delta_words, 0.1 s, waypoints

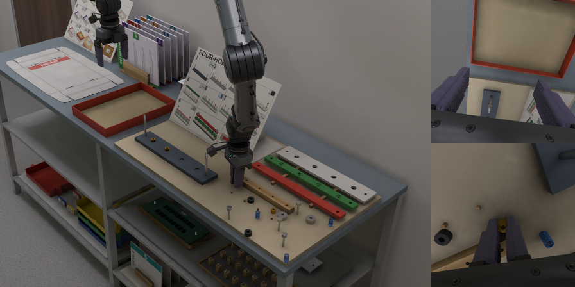R 91 1110 1551, 0 100 1, -43 -1 90, 14. L -357 880 1984, 0 100 0, 74 0 67, 94. Base. Camera 1145, 1 53 85, 100 -2 0

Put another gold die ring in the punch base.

R right 1 near 2 tipaway 0 close 14 L right 0 B500500500
